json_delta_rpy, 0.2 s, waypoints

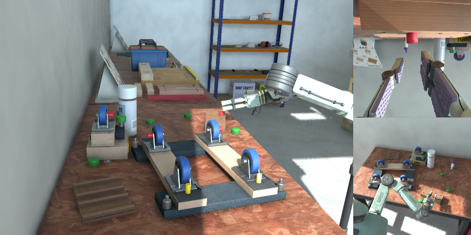R 652 -362 101, 95 -18 -24, 18 98 0, 31. Base. Camera 1087 1064 513, -14 -94 -31, -99 14 3

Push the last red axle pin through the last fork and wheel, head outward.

{"arm": {"position": {"x": -0.5, "y": 0.1, "z": -11.5}, "rotation": {"roll": 0.0, "pitch": 0.1, "yaw": 0.0}}, "base": {"forward": -0.1, "left": 0.0, "turn_left": 0.0}}
